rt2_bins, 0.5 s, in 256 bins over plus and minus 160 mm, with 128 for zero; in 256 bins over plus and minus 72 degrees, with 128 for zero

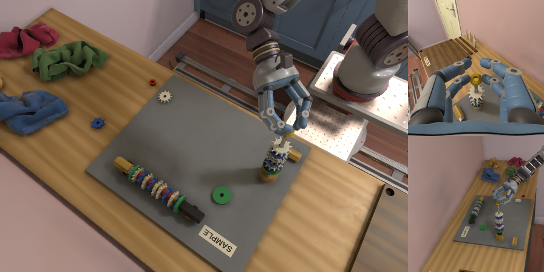R 724 -92 319, 54 73 -42, 81 -59 1, 14, tips 18 -15 146, 18 15 146, -18 18 147, -18 -19 147. Base. Camera 1074 -55 853, -37 -30 -88, -57 82 -4

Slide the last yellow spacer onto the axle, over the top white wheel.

0 128 128 99 127 124 128 226 128 128 128 128 128 128 128 128 128 128 128 128 128 128 128
